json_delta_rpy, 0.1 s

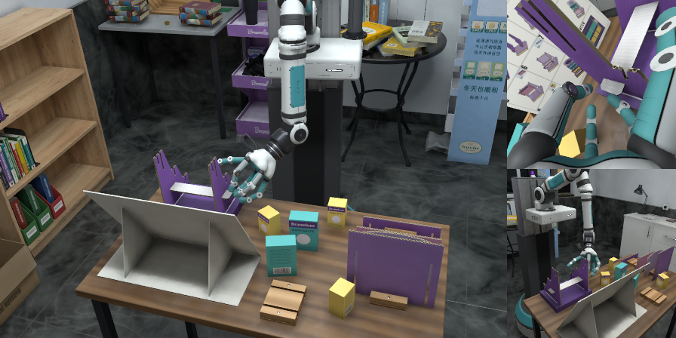R 606 -124 120, 58 -64 -51, -34 38 -86, 39, tips 0 -10 147, 110 -36 130, 22 30 147, -22 29 147, -35 -11 147. Base. Camera 1863 260 1035, -81 -21 -54, -21 98 -6

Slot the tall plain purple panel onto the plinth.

{"arm": {"position": {"x": 1.1, "y": 10.8, "z": 0.1}}}
